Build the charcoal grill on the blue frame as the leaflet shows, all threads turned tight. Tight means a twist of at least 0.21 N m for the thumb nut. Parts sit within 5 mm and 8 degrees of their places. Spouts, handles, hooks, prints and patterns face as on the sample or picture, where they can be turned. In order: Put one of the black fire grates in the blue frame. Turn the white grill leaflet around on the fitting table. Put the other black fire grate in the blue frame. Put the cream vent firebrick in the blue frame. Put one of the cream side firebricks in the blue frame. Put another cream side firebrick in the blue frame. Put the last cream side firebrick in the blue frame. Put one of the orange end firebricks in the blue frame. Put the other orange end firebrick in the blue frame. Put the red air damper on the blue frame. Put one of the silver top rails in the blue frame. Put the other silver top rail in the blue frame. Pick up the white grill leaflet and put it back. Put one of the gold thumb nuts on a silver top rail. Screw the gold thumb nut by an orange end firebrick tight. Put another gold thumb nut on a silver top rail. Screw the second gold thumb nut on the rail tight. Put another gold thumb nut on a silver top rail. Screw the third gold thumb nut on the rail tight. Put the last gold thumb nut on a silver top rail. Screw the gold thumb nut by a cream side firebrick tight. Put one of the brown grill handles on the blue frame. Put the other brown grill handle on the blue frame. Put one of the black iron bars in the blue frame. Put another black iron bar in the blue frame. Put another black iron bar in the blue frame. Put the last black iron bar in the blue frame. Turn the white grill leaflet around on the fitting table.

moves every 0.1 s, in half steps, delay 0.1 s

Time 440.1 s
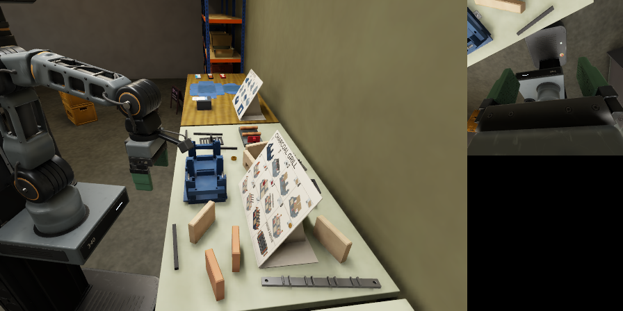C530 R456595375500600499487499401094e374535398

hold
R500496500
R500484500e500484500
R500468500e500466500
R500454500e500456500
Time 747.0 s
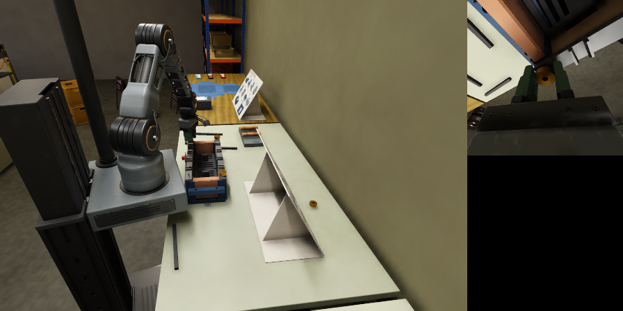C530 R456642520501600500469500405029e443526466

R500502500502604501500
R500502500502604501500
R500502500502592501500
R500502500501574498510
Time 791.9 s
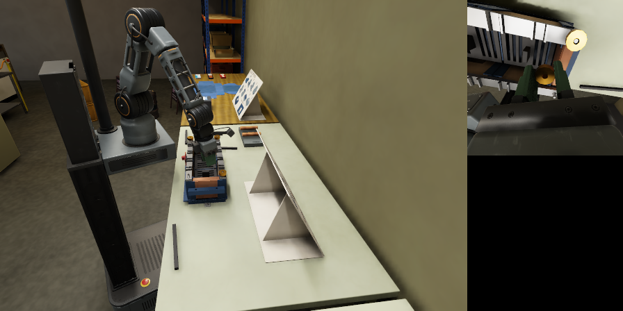C530 R484633453512599508547502412029e434516477

E379500
E402500
E437500
hold
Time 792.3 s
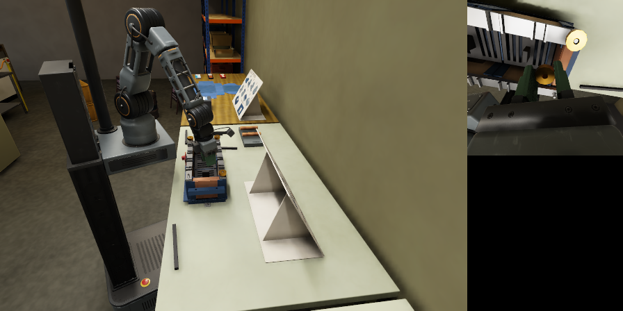C530 R484633453512599508547502412029e434516477

hold
hold
hold
hold
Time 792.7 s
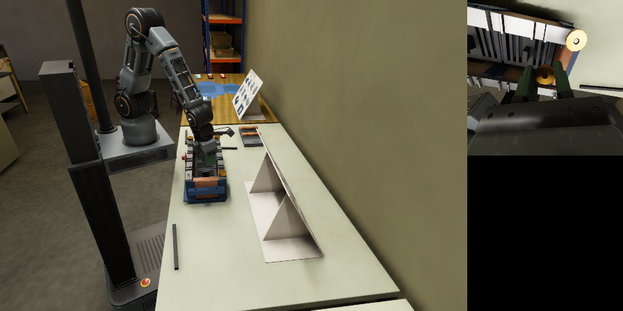C530 R484633453512599508547502412029e434516477

hold
R498486499500498500500
R490476495500494500500
R477474486501486498500
R465482479501478498500
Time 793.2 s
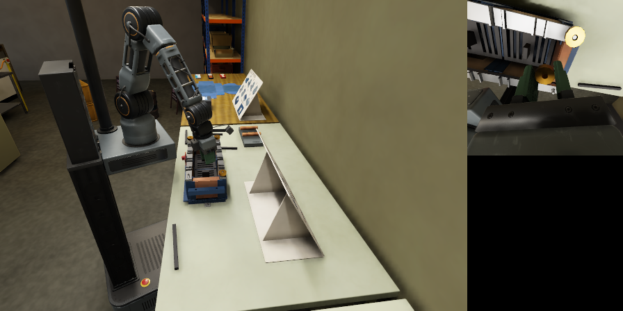C530 R482630453512599509550502413029e431515478

R453494470501470498500
R445504469501466498500
R446512468501468496500
R454518472501472496500
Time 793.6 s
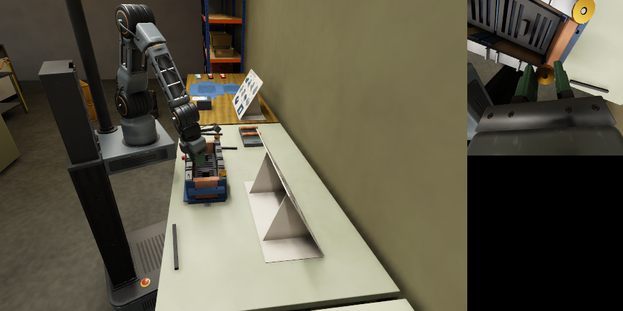C530 R474629447512598513565502424029e426513477

R465522479501478498500
R474522485500484500500
R485520492500490500500
R493518496499494498500
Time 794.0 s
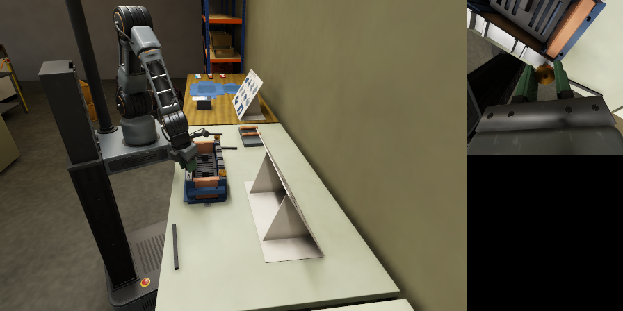C530 R465633442512598516578501437029e426515472

R497512497
hold
hold
hold
hold
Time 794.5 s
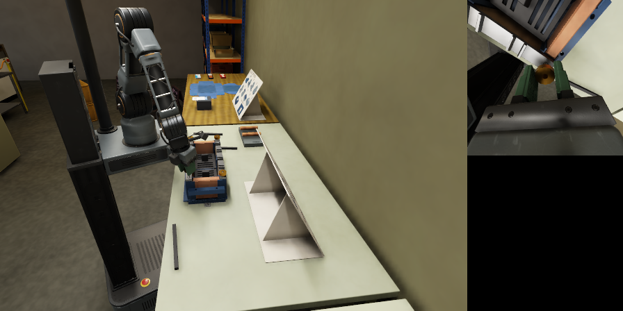C530 R464636442513598516579500438029e427516470

hold
R501504502
R501508502
R500512500501500502500
R500512500
R500512500
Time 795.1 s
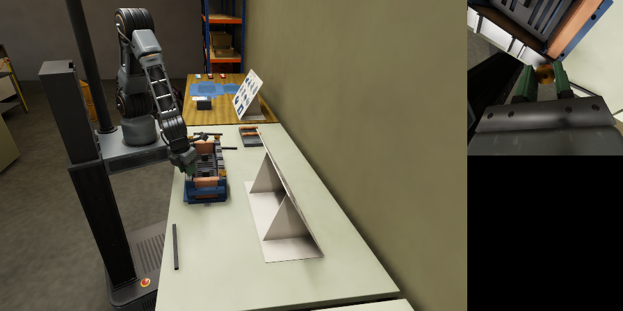C530 R464637442512598516579500438029e428516469

R500510500
R500510500
R500512500
hold
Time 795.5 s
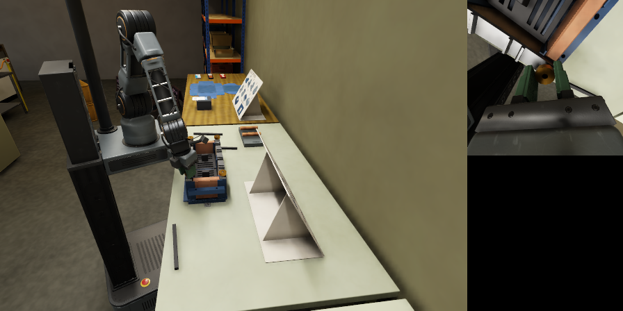C530 R464640442512598516579501438029e429517467

R500502500
R500500500
hold
R500500500500500500510
R500500500500500500508
hold
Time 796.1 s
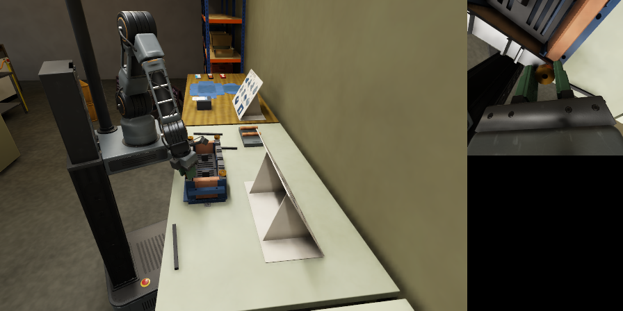C530 R464641442512598516579501438029e430518467

hold
hold
R500502500497500503500
R500502500493500504500
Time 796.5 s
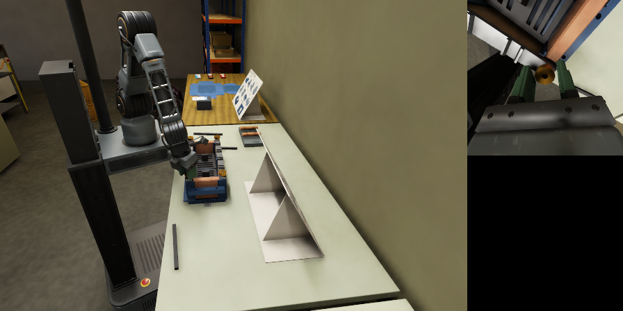C530 R464641442512598516579501438037e430518467

R500502500488500510500
R500504500481500514500
R500504500481500514500
R500502500485500511500
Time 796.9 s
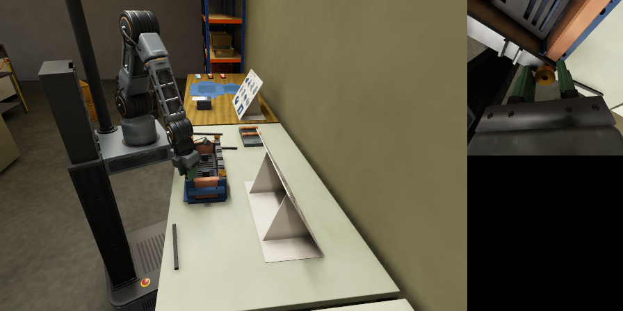C530 R464641442504600506579500438037e432518469

R500500500490486507500
R500500500497464503500
R500500500500442500500
R500500500500426500500
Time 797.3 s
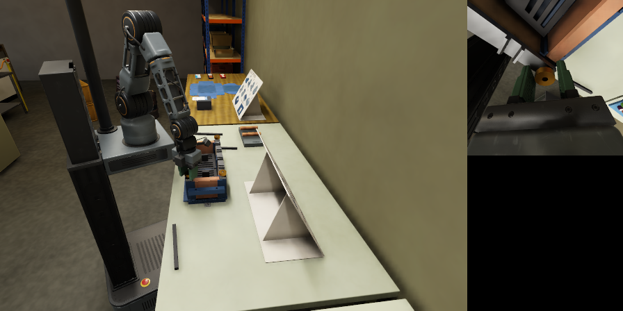C530 R465641442499600500588501453037e433517470

R500500500500416500500
R500500500500414500500
R500500500500422500500
R500500500500434500500
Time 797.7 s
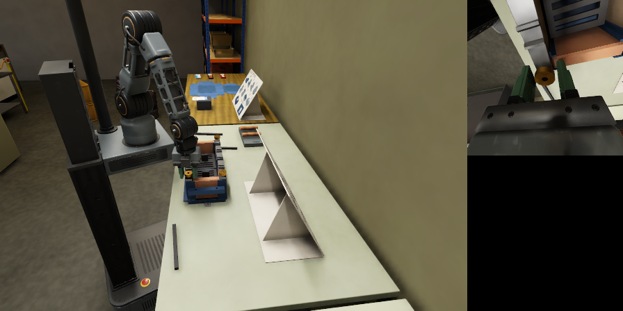C530 R465642442499600500599501511037e433517470

R500500500500456500500
R500500500500480500500
hold
hold
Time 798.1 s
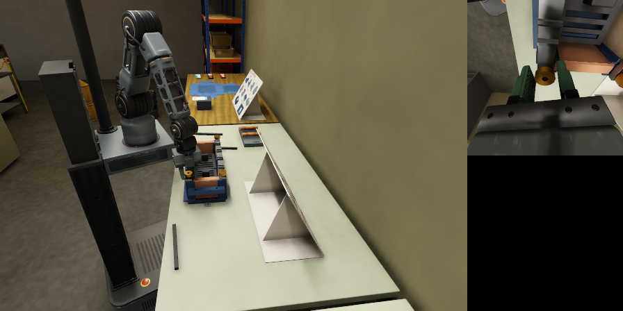C530 R465642442499600500593501538037e433517470

R500500500500502500463
hold
hold
hold
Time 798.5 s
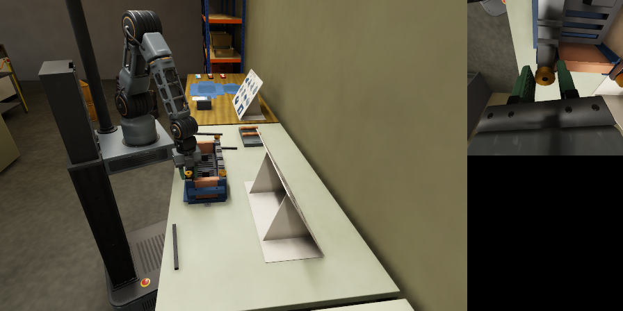C530 R465642442499600500593501537037e433517470

hold
hold
R500500500500506500500
R500500500500530500500
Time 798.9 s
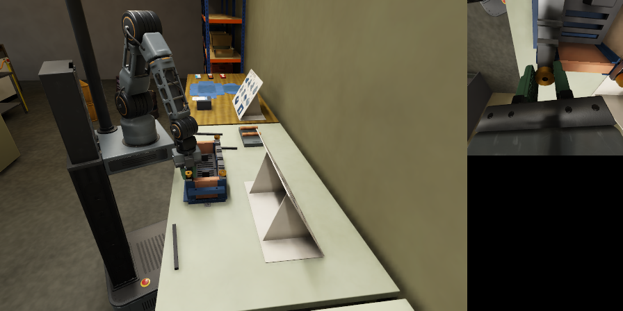C530 R465642442499600500593501536027e433517470

R500500500500558500500
R500500500500584500500
R500500500500598500500
R500500500500604500500
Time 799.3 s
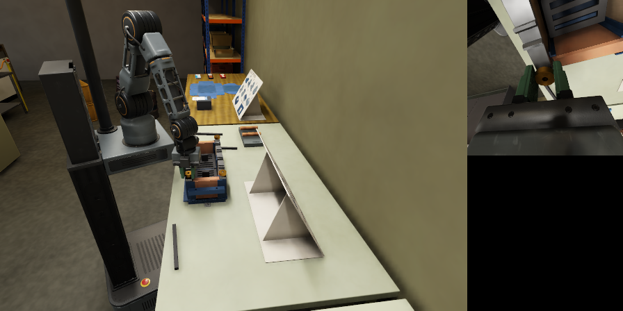C530 R464642442499600500599501490027e433517470

R500500500500606500500
R500500500500606500500
R500500500500606500500
R500500500500606500500
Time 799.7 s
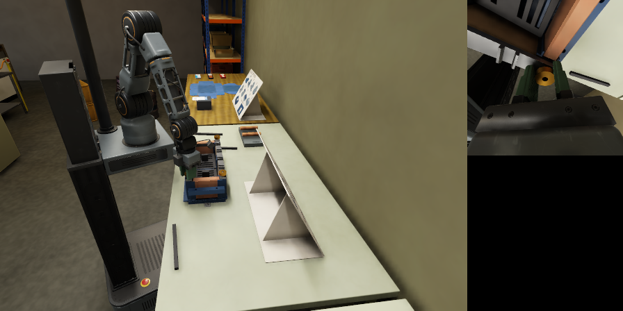C530 R464642442500600500564500423027e433517470

R500500500500606500500
R500500500500606500500
R502500499500606500500
R502500499500606500500
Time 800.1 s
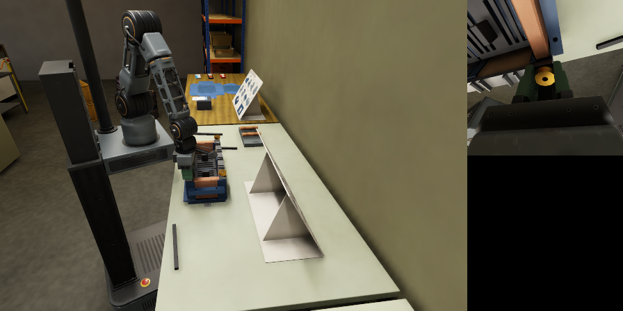C530 R464642442500600500492500400027e433517470

R502500499500606500500
R502500499500606500500
R502500499500606500500
R500498500500604500500
